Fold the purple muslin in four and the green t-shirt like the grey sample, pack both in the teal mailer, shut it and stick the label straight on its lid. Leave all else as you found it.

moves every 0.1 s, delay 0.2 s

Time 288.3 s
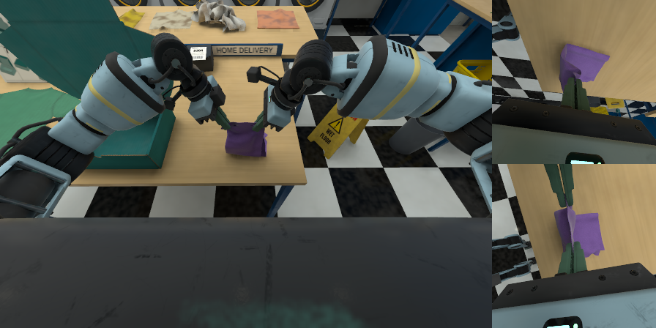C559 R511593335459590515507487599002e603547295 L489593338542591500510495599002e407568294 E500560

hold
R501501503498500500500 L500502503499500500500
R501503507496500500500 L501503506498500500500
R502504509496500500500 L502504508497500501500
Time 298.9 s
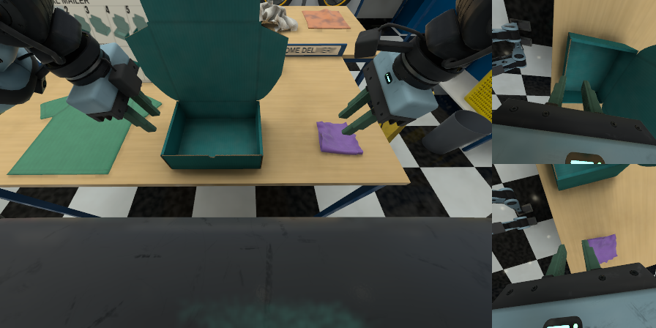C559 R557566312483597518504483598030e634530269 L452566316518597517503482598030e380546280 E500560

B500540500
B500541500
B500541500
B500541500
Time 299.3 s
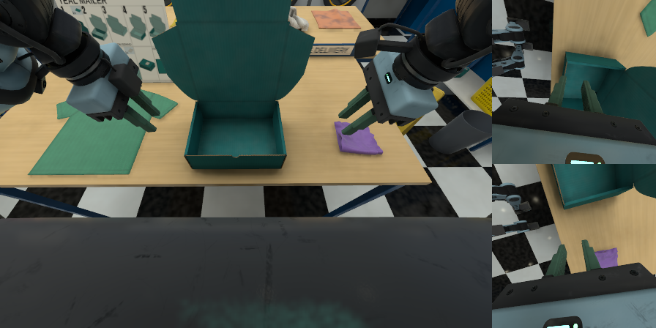C559 R557566312483597518504483598030e634530269 L452566316518597517503482598030e380546280 E500560

B500541500
B500542500
B500542499
B500541499
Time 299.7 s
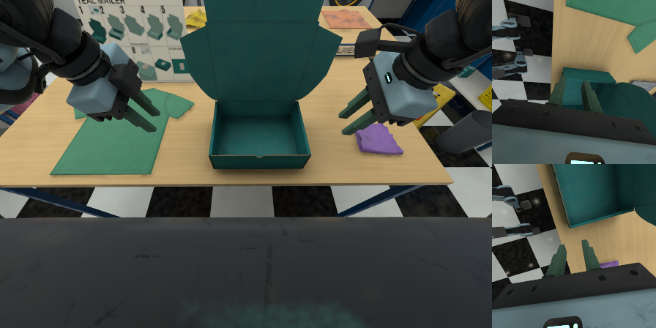C559 R557566312483597518504483598030e634530269 L452566316518597517503482598030e380546280 E500560

B500541500
B500541500
B500542500
B500541500
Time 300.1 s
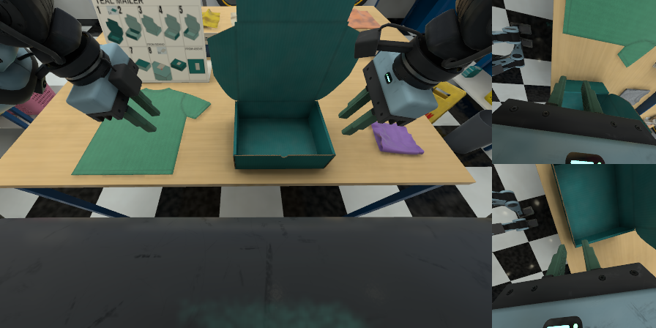C559 R557566312483597518504483598030e634530269 L452566316518597517503482598030e380546280 E500560

B500540500
B500540500
B500540500
B500540500
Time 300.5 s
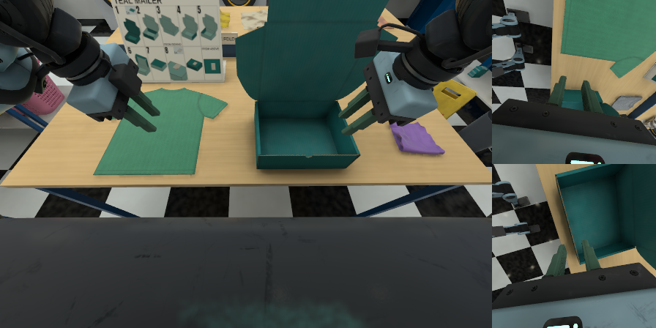C559 R557566312483597518504483598030e635530269 L452566316518597517503482598030e380546280 E500560

B500539500
B500538500
B500537500
B500537500
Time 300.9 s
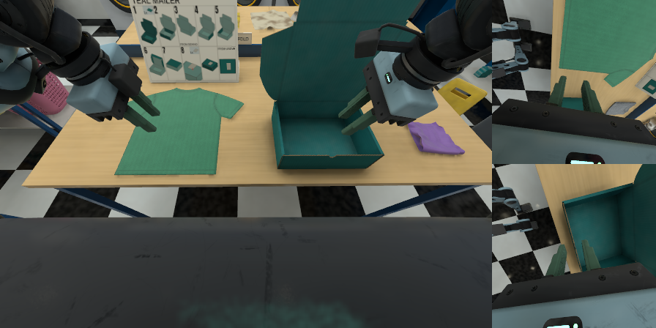C559 R557566312483597518504483598030e633530269 L452566316518597517503482598030e378546280 E500560

B500537500
B500536500
B500535500
B500534500
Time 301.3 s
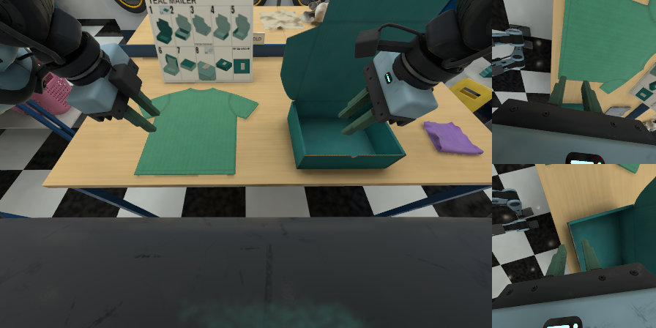C559 R557566312483597518504483598030e634530269 L452566316518597517503482598030e380546280 E500560

B500534500
B500533499
B500532499
B500531500
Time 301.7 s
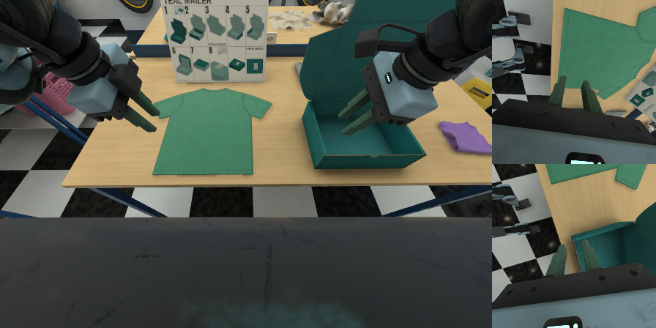C559 R557566312483597518504483598030e634530269 L452566316518597517503482598030e380546280 E500560

B500529500
B500528500
B500527500
B500527500
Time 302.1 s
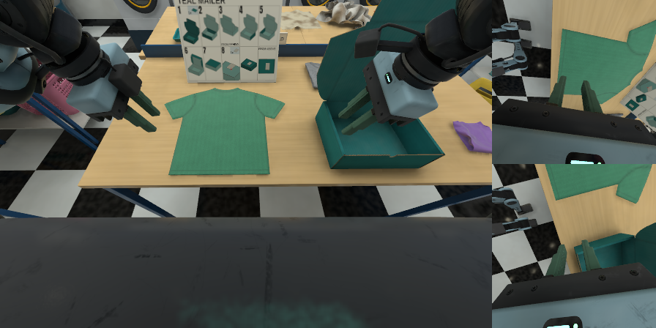C559 R557566312483597518504483598030e634530269 L452566316518597517503482598030e380546280 E500560

B500526500
B500524500
B500522500
B500521500
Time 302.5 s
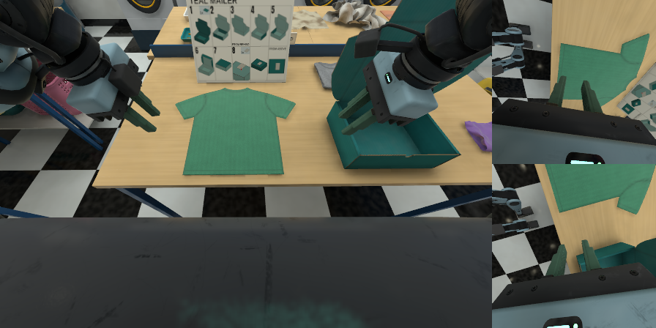C559 R557566312483597518504483598030e634530269 L452566316518597517503482598030e380546280 E500560

B500520500
B500519500
B500518500
B500517500
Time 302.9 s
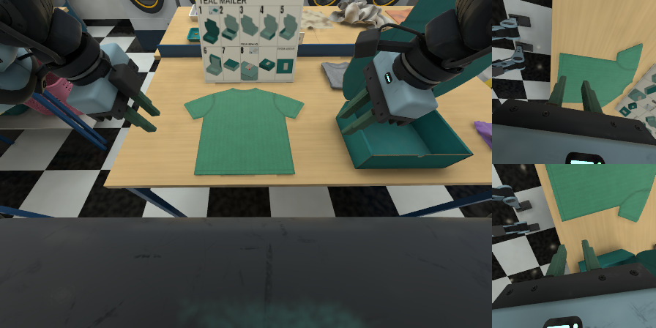C559 R557566312483597518504483598030e633530269 L452566316518597517503482598030e379546280 E500560

B500515500
B500513500
B500512500
B500511500
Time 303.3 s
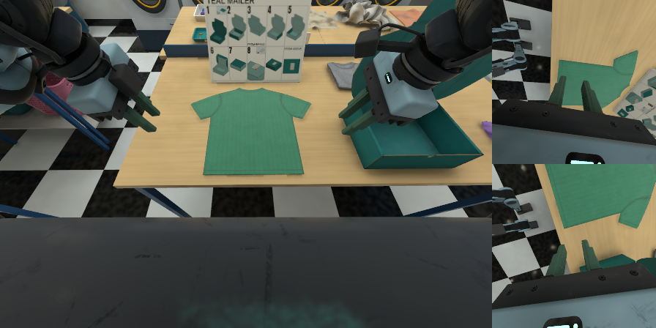C559 R557566312483597518504483598030e632530269 L452566316518597517503482598030e378546280 E500560

B500509500
B500507500
B500506500
B500505500
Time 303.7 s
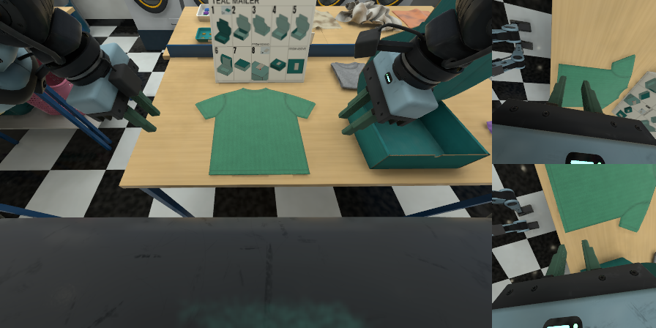C559 R557566312483597518504483598030e633530269 L452566316518597517503482598030e379546280 E500560

B500503500
B500502500
hold
hold
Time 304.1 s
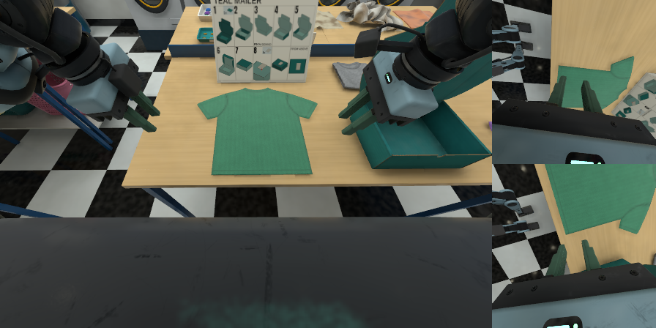C559 R557566312483597518504483598030e633530269 L452566316518597517503482598030e379546280 E500560

hold
E498493
E491470
E481440
E474417
E472413
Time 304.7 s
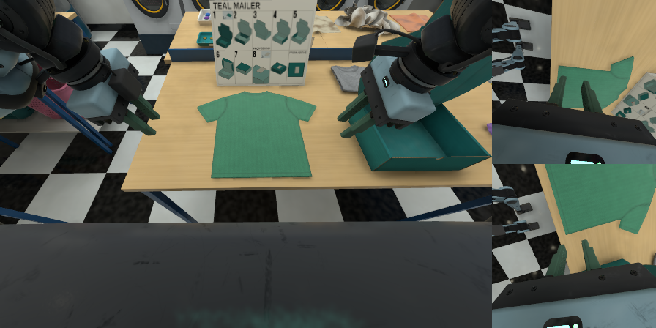C556 R555567312483597517502483598030e632531270 L450567314518597517501482598030e377547277 E499556

E478432
hold
hold
hold
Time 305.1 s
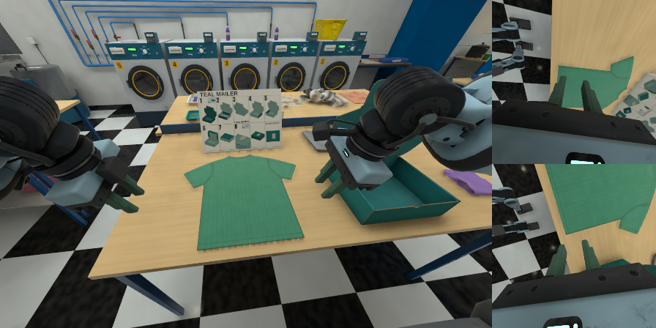C538 R546573313481597515491483598030e627537280 L442573304516597519491482598030e373553259 E493538

hold
hold
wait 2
R496502498499502500500 L500502502500503500500
R492504495499505500500 L500504504500505501500
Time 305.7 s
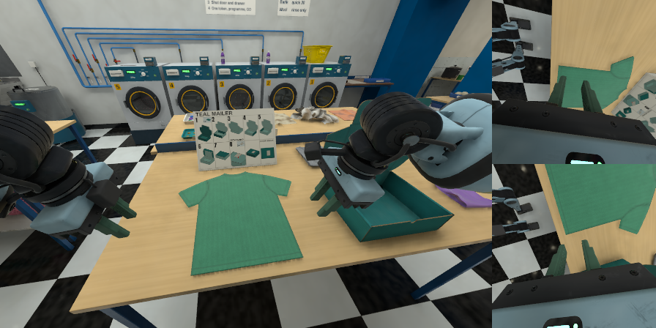C534 R545574314481597515489483598030e626539282 L440574302516597519488482598030e373555256 E492535

R489506494499506500500 L499505504500506501500
R488506494498507500500 L500505504500507501500
R488507493498507500500 L500506505500507501500
R487507492498508500500 L500507506500508502500
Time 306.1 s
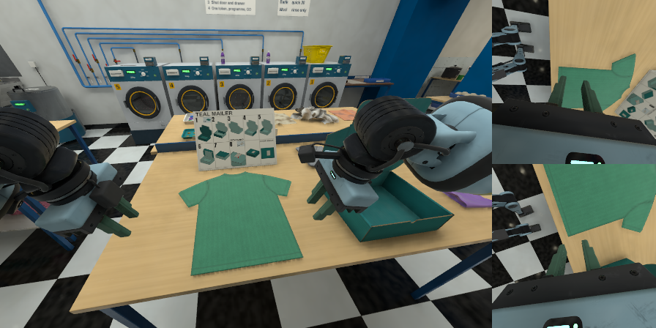C534 R541576312482597515496484599030e623539285 L440576304516597518496482598030e373556256 E492535

R485508491497509500500 L499507506500509502500
R483508490497510500500 L499507507499510502500
R481509489497511500500 L499508508499511502500
R480510488497512500500 L500509508500512502500
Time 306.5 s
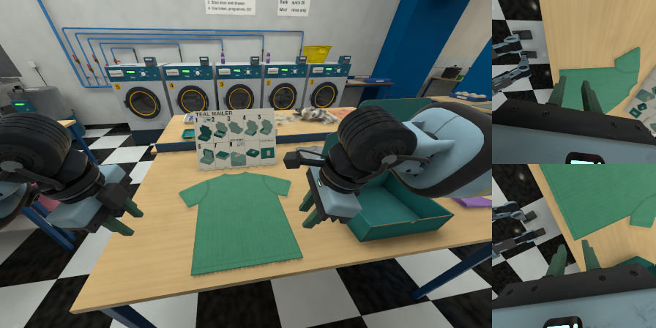C534 R536579309484598514507487599030e619539289 L440578306515597516507482598030e374557257 E492535

R478511486497512500500 L500510509500513502500
R476511484497513500500e475496515 L499511510500514502500
R474512483496515500500 L498511510500515503500
R473513482496516500500 L499512510500516503500
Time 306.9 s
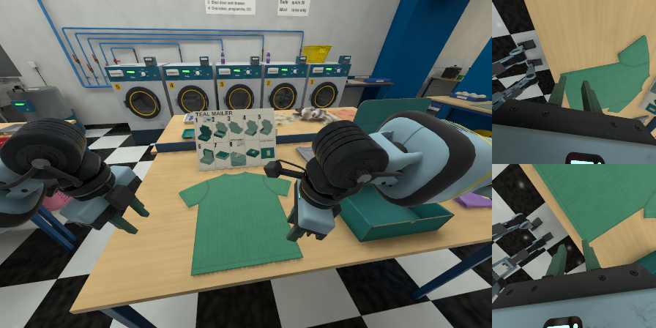C534 R527583304486598512525491597030e610539295 L440582309515598513525484595030e376558259 E492535

R472513481496516500500 L499513511500516503500
R472513481495517500500 L499513512500516503503
R470513480495518500500 L499513512499517503500
R469513479496518499500 L499513512499518503500
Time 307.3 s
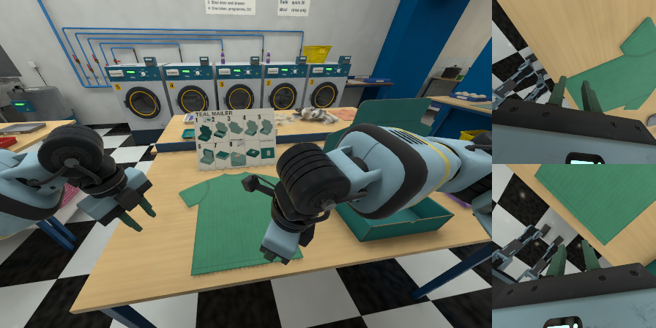C534 R515589296489599510546496589030e597539302 L439587314513599509548486587030e378560262 E492535

R470513478497517499500 L498512513500518503500
R470513478498518499500 L498513512500517503500
R471512479498518499500e458501504 L499512511500516503500
R472511479497517499500 L499512511500516503500
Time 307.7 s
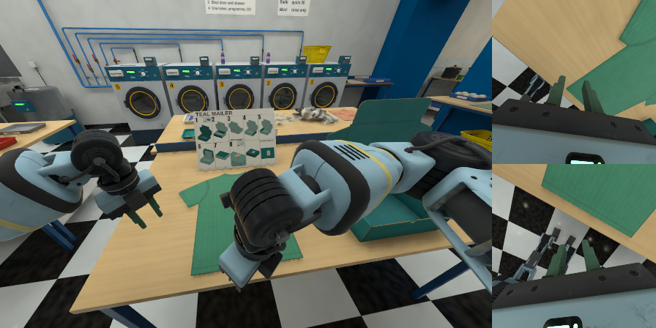C534 R502594287492599507568501573030e579541307 L439593320511599505570489571033e382562265 E492535

R474510480497515499500 L499511511500515503500
R475510480498515499503 L499510511500514503500
R476509481498514499500 L499510510500514502500
R478508482498513499500 L498509509500513502500
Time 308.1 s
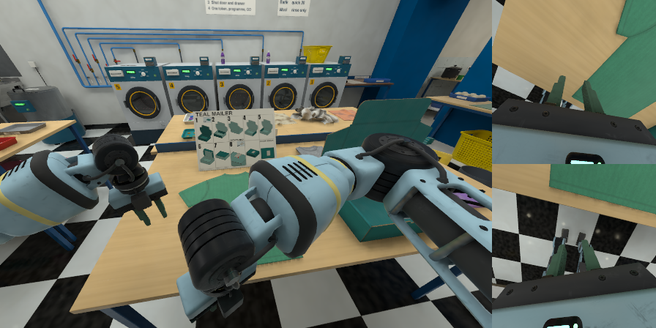C534 R488600277496600504586501551030e557543308 L438599325506600502586493550033e386563269 E492535

R480507484498512499500 L499508508500511502500
R482507485499510499500 L499508507500510502500
R483506487499509499500 L499507506500509502500
R485505488499509500500 L499506506500508502500
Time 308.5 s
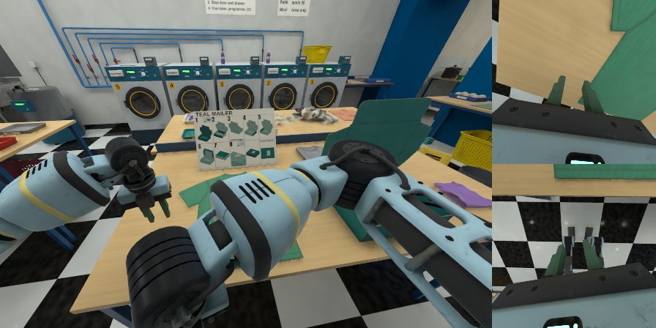C534 R480603271498600503593501536033e548545306 L438602329504600501594496535033e388563270 E492535

R487505489499508500500 L500506506500508501500
R488505490499507500500 L500506505500507501500
R488504490499507500500 L499505504500506501500
R489503491499506500500 L499504504500506501500
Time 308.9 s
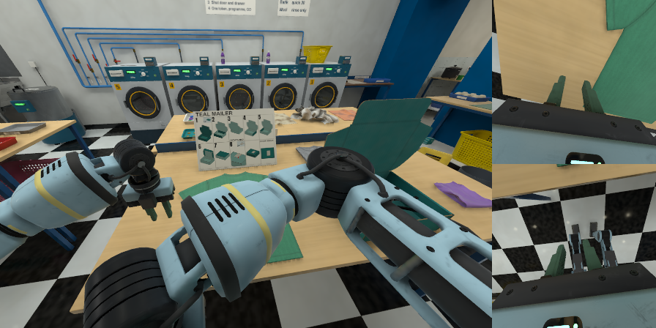C534 R472606265500600501598500522033e537547303 L437606332501600500598499521033e390563272 E492535

R493502494499503500500 L500502503
R498501498
R501500500500500500500
hold
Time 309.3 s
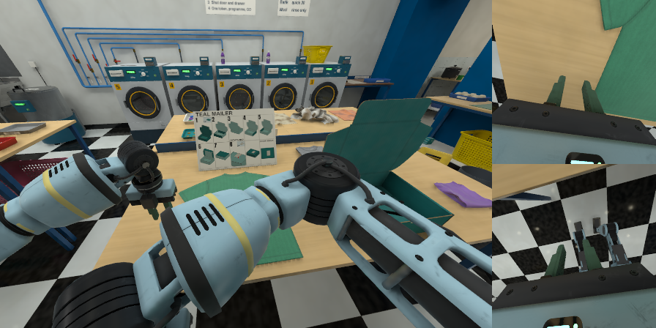C534 R469607262500600500599500515033e534548302 L437607333500600500599500514033e391563273 E492535

B501500500
B508499500
B521496501
B536494502
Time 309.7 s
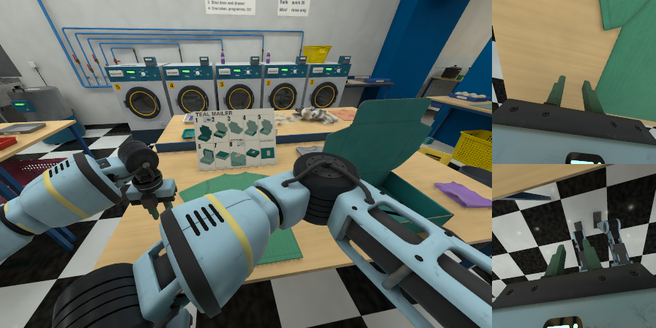C534 R469607262500600500599500515033e534548303 L437607333500600500599500515033e391563274 E492535

B548492503
B556490503
B558490503
R500500500 B555491503
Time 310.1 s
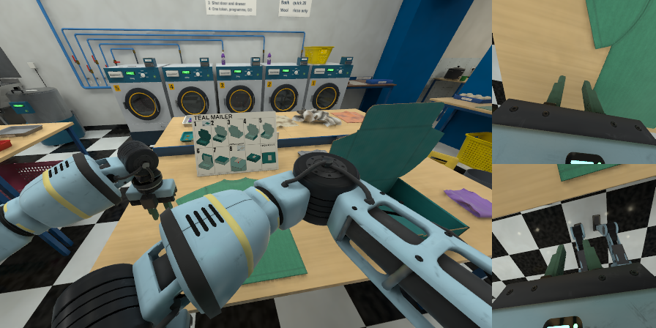C534 R469607262500600500599500515033e534548306 L437607333500600500599500515033e391563276 E492535

B547492502
B536494502
B522496501
hold
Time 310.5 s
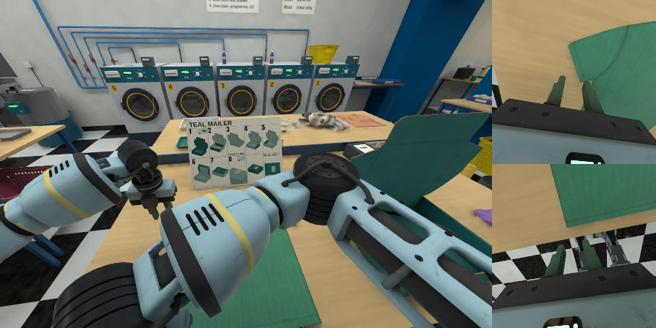C534 R469607262500600500599500515033e534548301 L437607333500600500599500515033e391563272 E492535

hold
hold
hold
hold
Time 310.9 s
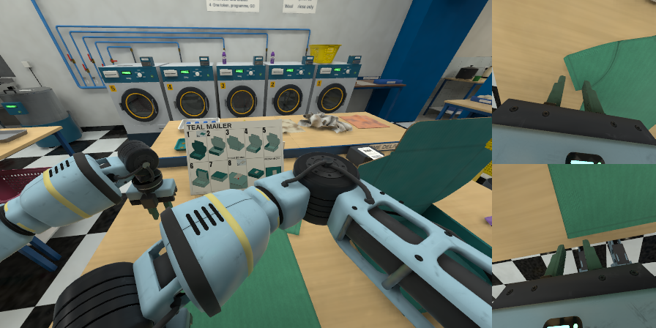C534 R469607262500600500599500515033e534548302 L437607333500600500599500515033e391563273 E492535

hold
hold
hold
hold
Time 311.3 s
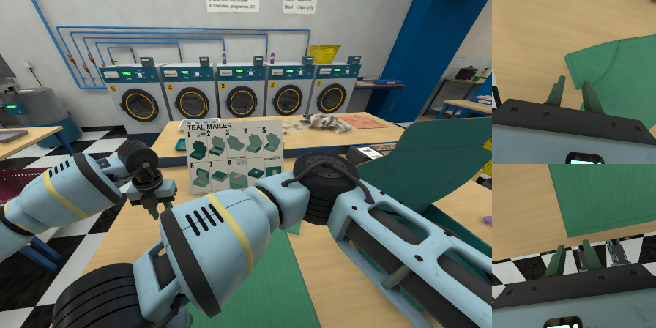C534 R469607262500600500599500515033e534548302 L437607333500600500599500515033e391563273 E492535

R500506500 L500506502
R501512500 L500512503
R502517499 L501518504500501500500
R502520499500501500500 L501520505
